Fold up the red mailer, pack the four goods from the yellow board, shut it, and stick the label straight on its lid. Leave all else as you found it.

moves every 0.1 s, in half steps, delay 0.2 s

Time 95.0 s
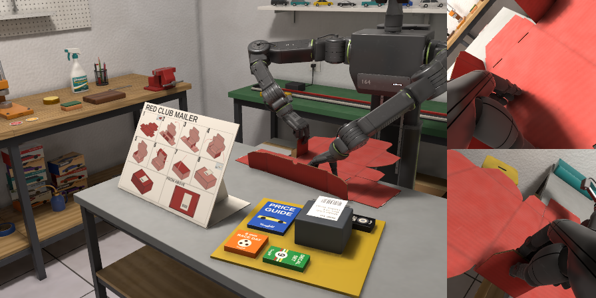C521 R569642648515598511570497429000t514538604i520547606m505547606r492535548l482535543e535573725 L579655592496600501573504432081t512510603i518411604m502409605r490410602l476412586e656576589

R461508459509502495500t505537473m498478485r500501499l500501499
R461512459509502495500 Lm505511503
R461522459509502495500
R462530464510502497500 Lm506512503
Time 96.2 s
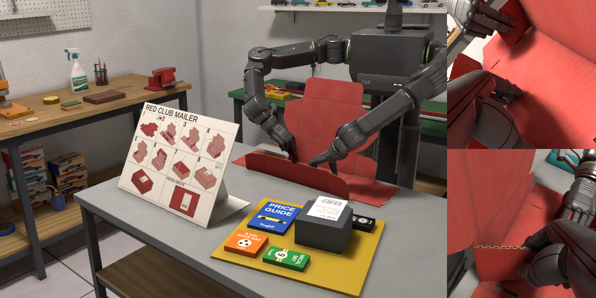C521 R556646632525594525570501428000t507544601i520547606m506552607r492536547l482536542e535577703 L578655591497600501574503433081t515509604i518411604m502408605r489410602l476412586e656575589

Lt498492502
Lm506517503
Lt497491502
Rt514529479m497474485 Lm506517503
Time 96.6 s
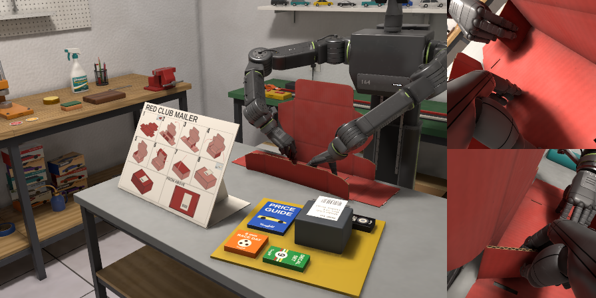C521 R556649632524594526569502428000t504545600i520546605m506552607r491536547l482536542e535578702 L578655591497600501574502433081t515510604i518411604m502408604r489410602l476412586e656575589

R501522514 Lm506518503
R505522519 L513530510t496492501
R512522524 L518530516
R518522532 L525530524t496493501m506519503e512512493
R523522538 L530530530t498494501e515512490
R526522541 L534530535t500495501e521512488
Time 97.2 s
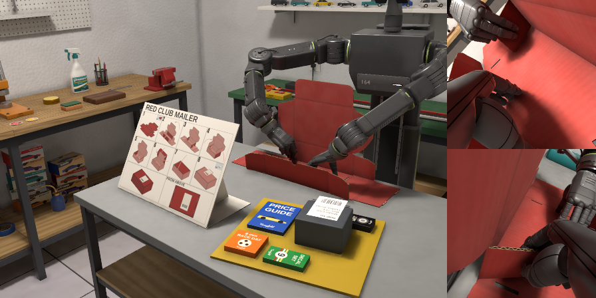C521 R556649632524594525569502428000t502546599i519545605m506552607r491536547l482536542e535577703 L578655592497600501574503433081t513510603i518411604m503409605r489410602l476412586e656575588

R527522542 L536530535t502497500e525514487
R527522542 L536530535t505498500m506520503e521516488
R526522541 L537530532e522514489
R523522538 L534530529t508498501e515512493
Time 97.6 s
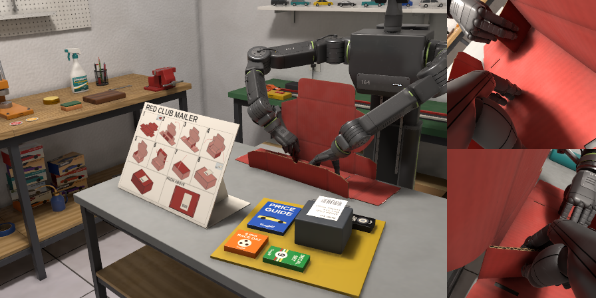C521 R559649636524594525569502428000t502546599i520545605m506552607r491536547l482536542e534577707 L581655596497600500574503433081t507508603i518411604m503409605r489410602l476412586e660573586

R521522532 L529530526t510498502m504521503e512514495
R516522526 L522530518t512499502
L517530512t513499502
Lt514498501
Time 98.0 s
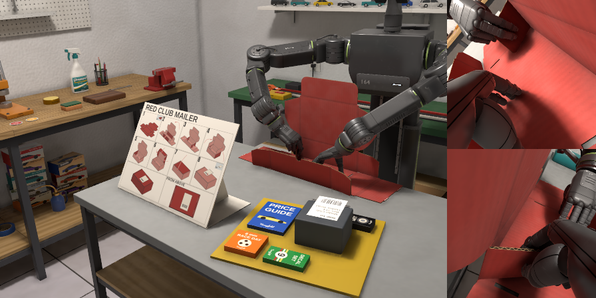C521 R563649641524594525569502427000t502546599i519545605m506552607r491536547l482536542e534576711 L585655600496600500574503432081t506507602i518411604m506409605r489410602l476412586e664572584

Lt515498501m502519502
Lt515499501
Lt516499501
Lt517499500m501519502
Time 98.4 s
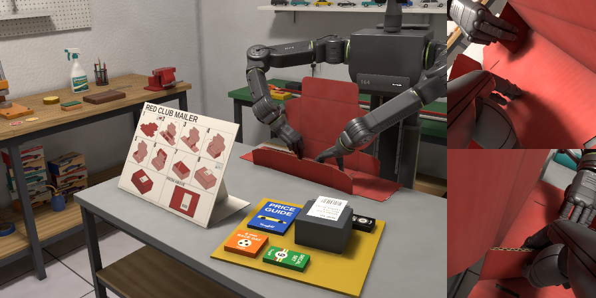C521 R564649641524594525569502428000t502546599i519544605m506552607r491536547l482536542e534576712 L586655601496600501573503432081t507508603i518411604m506411605r489410602l476412586e665573584

Lt518499500m501518502
R503520513 Lt517499500
Lt515499500
Lt513499500
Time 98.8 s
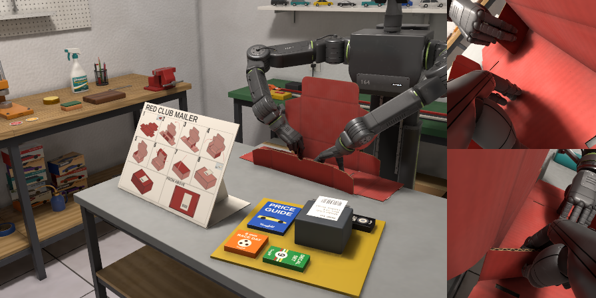C521 R564649641524594525569502428000t502546599i519544605m506552607r491536547l482536542e534576712 L586655601496600501573503431081t512509603i518411604m506412605r489410602l476412586e665573584

Lt509498500m500517503
L514530504
R506520516506494501500 L516530507499498493500t506497500m499517503
R507520518 L520530512499496493500t504497500m499517503e504512499
R506520521504492502500 L523530515499494493500t503497500e506510498
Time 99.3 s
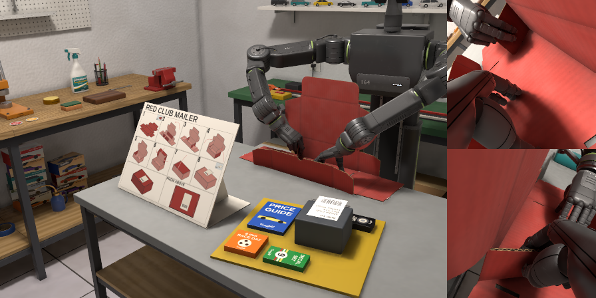C521 R564649641524594525569502428000t502546599i519544605m506552607r491536547l482536542e534576712 L586655601496600501573504431081t517510603i518411604m505411605r489410602l476412586e665573583

R506520521503492500500 L524530517499494493500t503497500e506510498
R505520522 Lt504498501e500512500
L515522509t504498501
R501520517506496501500 L512500505
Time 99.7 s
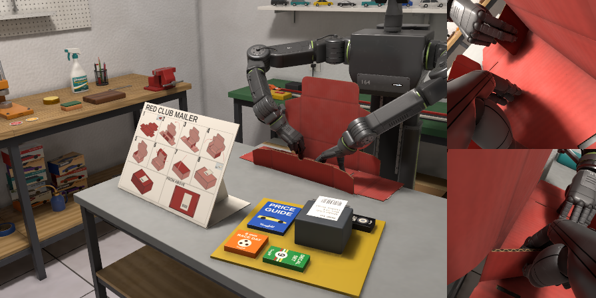C521 R565649642523594526571502429000t501547598i519544605m506552607r491536547l482536542e534576712 L588655603496600502575504434081t511509602i518411604m502410605r489410602l476412586e667573583

L514474501499500493500t507499500
L521448488500496497500m504519502
L531426469504490502500t501502500m502507500
L549418447508482509500t498503500m500489498
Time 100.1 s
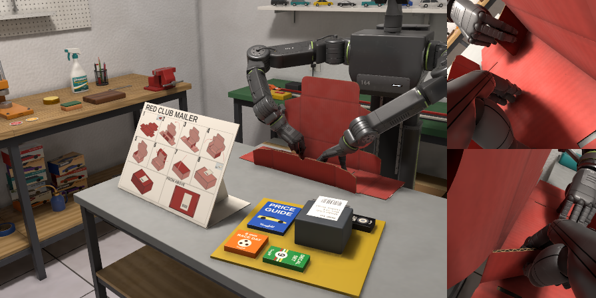C521 R565649643523594527572502430000t501548598i519544605m507553607r491536547l482536542e534576712 L589654603497600502575503434080t514507603i518411604m504418608r489410602l476412586e668571582

L569422433513476515500m498485498
L588434428515470521500t500502500m498487498
L603450433516466526500t500501500m499493499
L616472443517462530500t499501500
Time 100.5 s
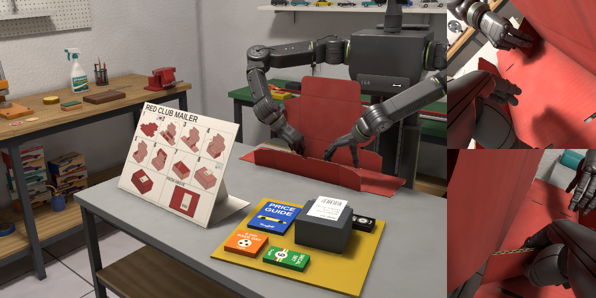C521 R565649643523593527572502431000t501548598i519544604m507553607r491536547l482536542e534576712 L596642596493600504580508441081t514509603i518411604m504417607r489410602l476412586e681563578

L629490456518460534500
L637504462519458539500
L628510470516460536500
L590510480510472525500
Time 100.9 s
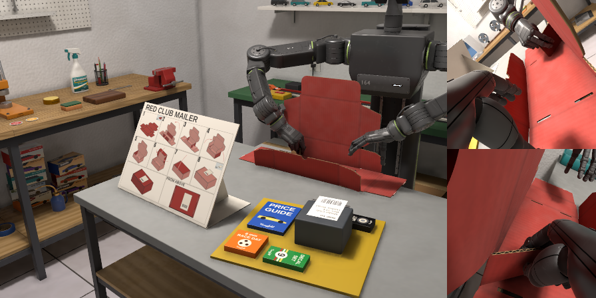C521 R565649643523593527572502431000t501548598i519543604m507553607r491536547l482536542e534576712 L614635586474596510588528461081t513511603i518411604m503411606r489410602l476412586e711567577

hold
hold
hold
hold
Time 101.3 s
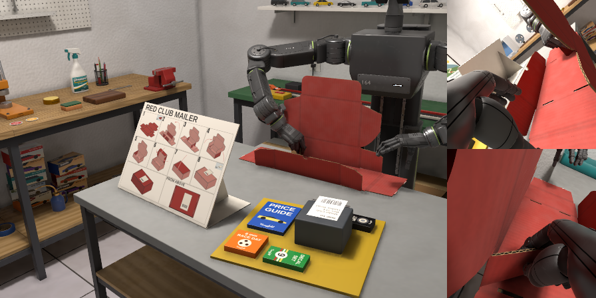C521 R565649643523593527572502431000t501548598i519543604m507553607r491536547l482536542e534576712 L631636581457589511587545479081t513511603i518411604m503410606r489410602l476412586e735577585

hold
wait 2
L494500505
hold
hold
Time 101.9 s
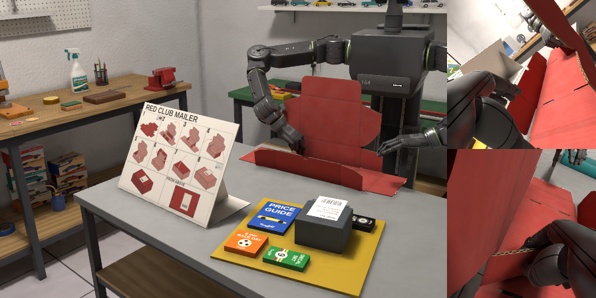C521 R565649643523593527572502431000t501548598i519543604m507553607r491536547l482536542e534576712 L631636581457589511587545479081t513511603i518411604m503410606r489410602l476412586e735577585

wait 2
Lt502499501i500499499
Lt522485502i500495498m500495499r500499500
Lt545460494i502480489m500485496r499491497l499498498
Lt547436478i504472482m500473490r498480490l496496497
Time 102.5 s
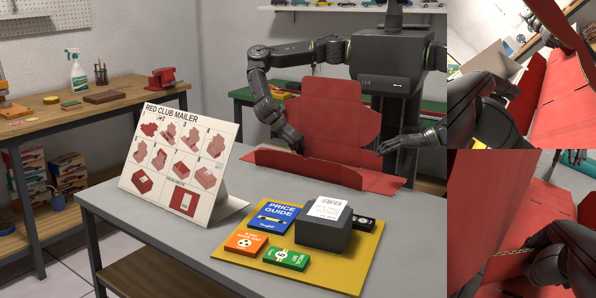C521 R565649643523593527572502431000t501548598i519543604m507553607r491536547l482536542e534576712 L631636582457589511587545479081t515510604i518412604m503410606r489410602l476412586e735577585

Lt522425463i504475481m500469484r497476485l493489491
Lt493438465i503487488m500480487r497483488l491485486
Lt482464479m500491492l493487487
Lt490488493i500501500m500497496r499496496l496492491
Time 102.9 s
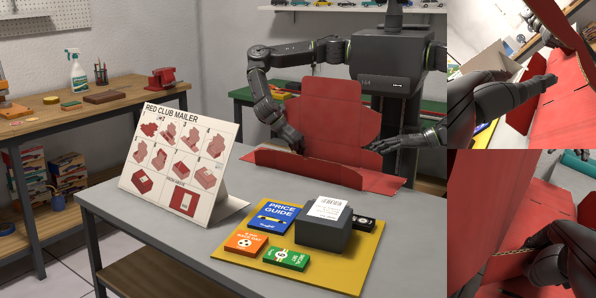C521 R565649643523593527572502431000t501548598i519543604m507553607r491536547l482536542e534576712 L631636582457589511587545479053t567450585i521386589m503383596r488391593l473409584e735577585

Lt495501503i495515513m500511508r500502502l499498497
Lt494514509i492541523m500548517r501528514l501512508
Lt486525510i493565520m501580496r504569505l507545513
Lt477535503i497558509m502572467r506577471l512565491
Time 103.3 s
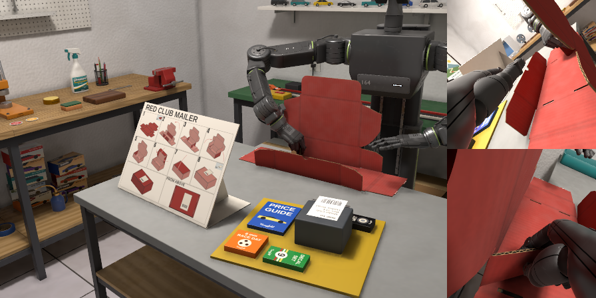C521 R565649643523593527572502431000t501548598i519543604m507553607r491536547l482536542e534576712 L631636582457589511587545479020t551418567i520389592m503381594r486385588l467399574e735577585

Lt474534494i500539499m501540461r505551456l512553468
Lt482523494m501511477r502517468l510523467
Lt491511497l504504483
Lt496503499i500503499m500501496r500500495l501501495
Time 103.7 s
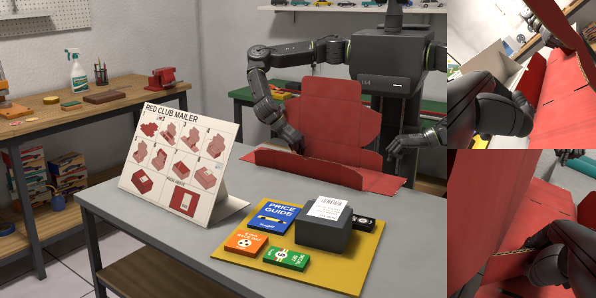C521 R565649643523593527572502431000t501548598i519543604m507553607r491536547l482536542e534576712 L631636582457589511587545479000t526455571i514454606m505462568r492466563l480467562e735577585

L504504517500496500500t499501499i500503499l500500496
L520514553499486498500t499501499l500500497
L538522590499476498500t499501499i500501500m500500499
L549524613499468498500
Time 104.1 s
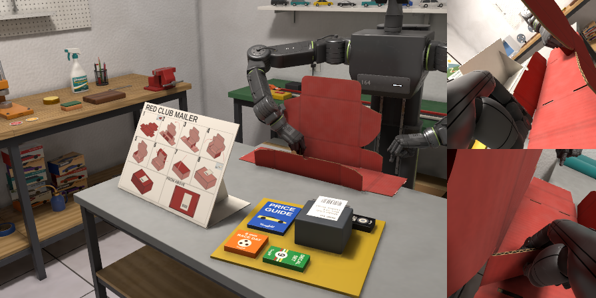C521 R565649643523593527572502431000t501548598i519543604m507553607r491536547l482536542e534576712 L631636583456589511587545480000t520462568i514459605m505464563r492466556l481467551e735577585

L541524616500470500500t499500500
L521520604501476502500t499500500
L492516584
L463510559500500503500e458528477
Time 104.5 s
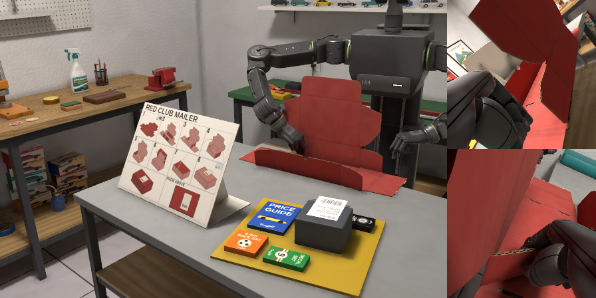C521 R565649643523593527572502431000t501548598i519543604m507553607r491536547l482536542e534576712 L638641600456590502589545495000t519463568i515460605m505464563r492466555l481468550e742575589

L443506531500512503500e443524469
L433502498500522503500e443514469
L432498473500530503500e443508472
L429496457500538500500
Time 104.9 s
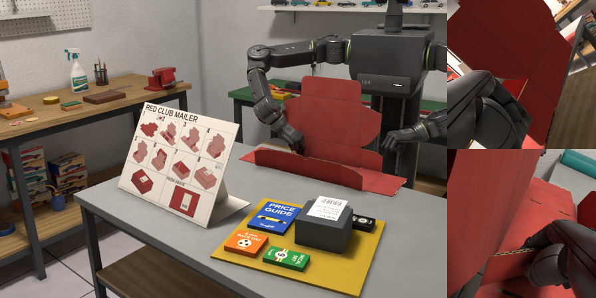C521 R565649643523593527572502431000t501548598i519543604m507553607r491536547l482536542e534576712 L633643609454589503589546495000t518463568i514460605m505464563r492466555l481468550e737578586

L425496458499548496500
L418496469502556490500
L413494489504560486500
L414494511509558482500
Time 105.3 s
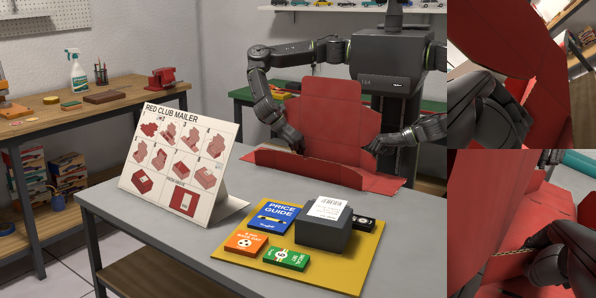C521 R565649643523593527572503431000t501548598i519543604m507553607r491536547l482536542e534576712 L621642603457589513585545475000t518463568i515462604m505464563r492466555l481468550e726580581

L420494535510554481500i499497501
L431496554512548480500
L445498568512542480500i499495502
Rt517526482i497486492 L461502581511536478500
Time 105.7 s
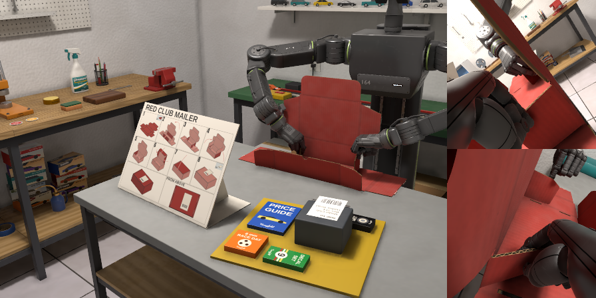C521 R565650644523593528572503431000t501548598i519541603m507552607r491536547l482536542e534576712 L608642605473591530577539449000t518463568i515466602m505464563r492466555l481468550e706582577

L477504576509528482500i499493502
L491502552505516488500i499493502
L499502527i498492503
Li499493502
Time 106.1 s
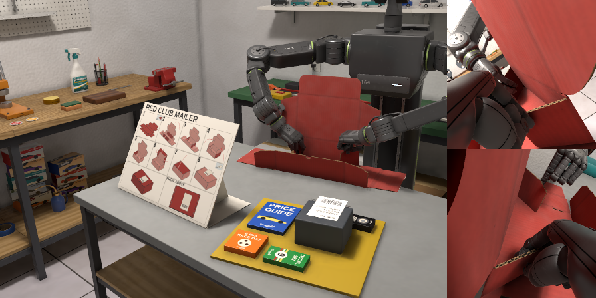C521 R565650644523593528572503431000t500548598i518539602m507550606r491536547l482536542e534576712 L602642617490591540569535436000t518463568i515463604m505464563r492466555l481468550e689581577

L502500493498496501500i499493502
L503498469493484511500
L509494448491472518500
L520488437488464520500
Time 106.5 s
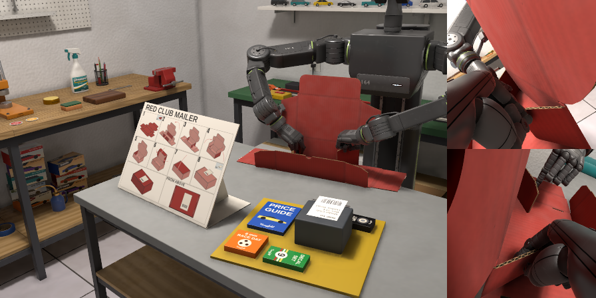C521 R565650644523593528572503431000t500548598i518538602m507550606r491536547l482536542e534576712 L603642619492591540569534436000t518463568i514458605m505464563r492466555l481468550e687581577

L532480438487464519500i499498500
L538468448487464516500i500502499
L538458461488462510500i501503499
L537446475487460506500
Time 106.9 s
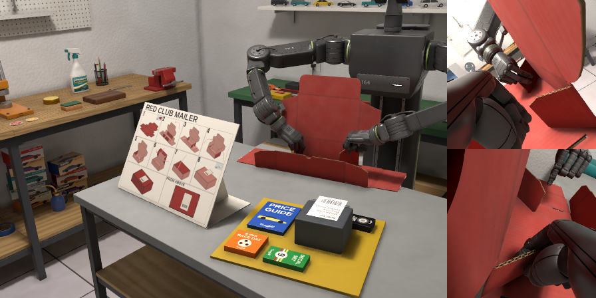C521 R565650644523593528572503431000t500548598i518538602m507550606r491536547l482536542e534576712 L606640608475592530576538448000t518463568i514457605m505464563r492466555l481468550e698580576

L531446487487464503500
L520460496490476500500
hold
L502494499
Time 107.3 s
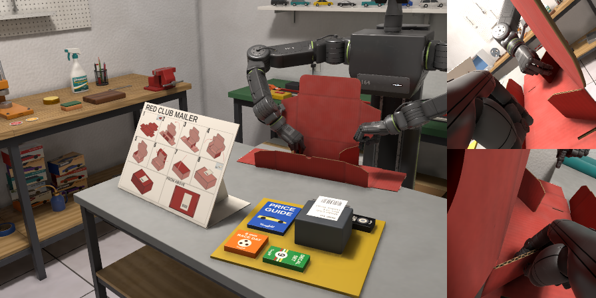C521 R565650644523593528572503431000t500548598i518538602m507550606r491536547l482536542e534576712 L611631604466592516585538463000t518463568i515461604m505464563r492466555l481468550e710569577

hold
hold
hold
hold
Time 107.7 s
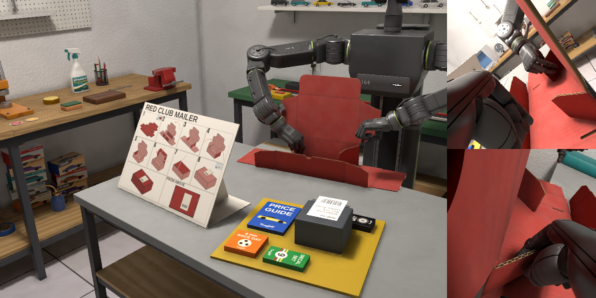C521 R565650644523593528572503431000t500548598i518538602m507550606r491536547l482536542e534576712 L612630603466593514586537465000t518463568i515461604m505464563r492466555l481468550e711564577

hold
L500500500
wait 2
L467518504499496496500
L435536506498492494500
L415552510497490490500
L421560511495490491500
L444566510
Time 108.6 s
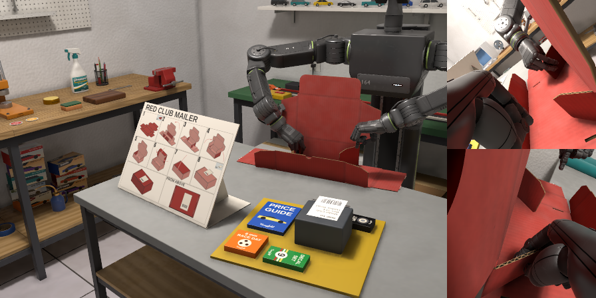C521 R565650644523593528572503431000t500548598i518538602m507550606r491536547l482536542e534576712 L606633604467594513587535467000t518463568i515461604m505464563r492466555l481468550e705563576

L467572507497496497500
L484574503
L496570501
L500560500
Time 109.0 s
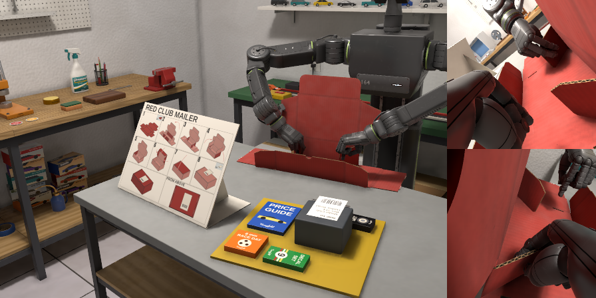C521 R565650644523593528572503431000t500548598i518538602m507550606r491536547l482536542e534576712 L597644605471595510590531469000t518463568i515461604m505464563r492466555l481468550e689566576

L501546502
L500536500
L500528500
L500520500
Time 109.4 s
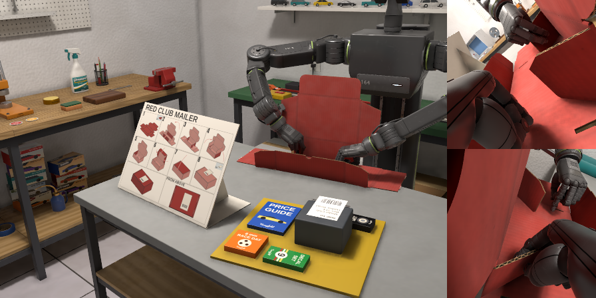C521 R565650644523593528572503431000t500548598i518538602m507550606r491536547l482536542e534576712 L597653605471595510590531469000t518463568i515461604m505464563r492466555l481468550e688576577

Li499500500
hold
Li500499500
Li499498501
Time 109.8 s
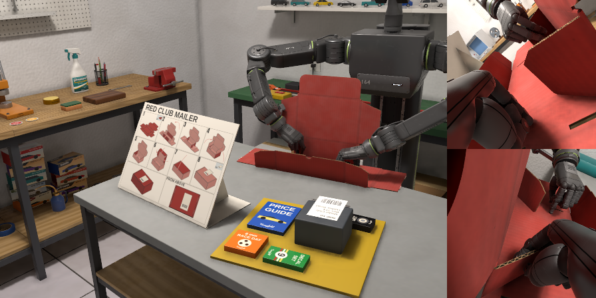C521 R565650644523593528572503431000t500548598i518538602m507550606r491536547l482536542e534576712 L597655605470595510590532469000t518463568i515461604m505464563r492466555l481468550e688578577

hold
R498512501501498502500
R494508499501496502500
R487506497501490502500 Li499497501
R482506494501486502500
R475506492501482502500 Li499497501
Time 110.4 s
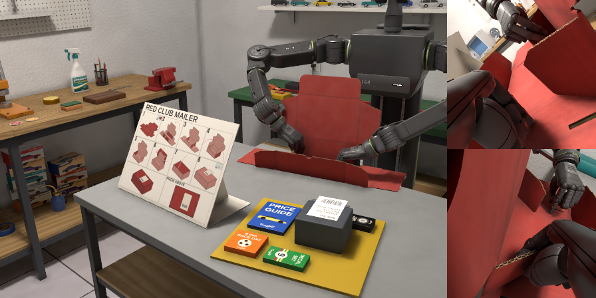C521 R565650644522593528573503432000t500548598i518539603m507550606r491536547l482536542e534576711 L597655605470595510590532469000t518463568i515461604m505464563r492466555l481468550e688579577

R471506493501482502500
R471506496501480502500
R470506498501480502500i497485490 Li500501500
R473508502501480502500
